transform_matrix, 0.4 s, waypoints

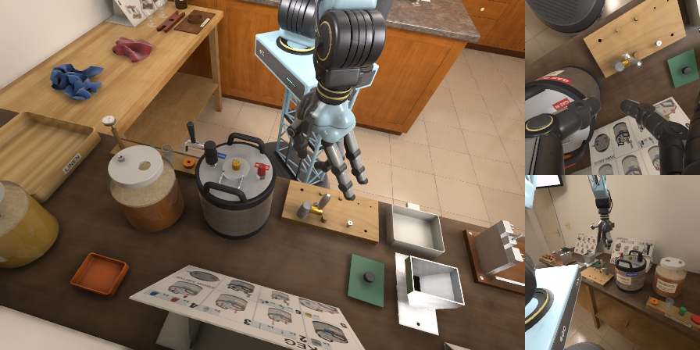R 334 484 295, -1 1 -100, -28 96 1, 26, tips 0 -28 174, 30 118 163, 0 21 175, -30 123 159. Base. Camera 665 782 763, -34 -51 -79, -88 47 7
matrix: -0.960 -0.279 -0.007 0.334 -0.279 0.960 0.009 0.484 0.005 0.010 -1.000 0.295; gripper: 0.026; thumb: 0.000 -0.028 0.174; index: 0.030 0.118 0.163; middle: 0.000 0.021 0.175; ring: -0.030 0.123 0.159
base: 0.000 0.000 0.000

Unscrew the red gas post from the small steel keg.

matrix: -0.977 0.214 -0.008 0.425 0.214 0.977 0.006 0.424 0.009 0.004 -1.000 0.297; gripper: 0.033; thumb: 0.000 -0.030 0.176; index: 0.030 0.125 0.157; middle: 0.000 0.027 0.178; ring: -0.030 0.125 0.157
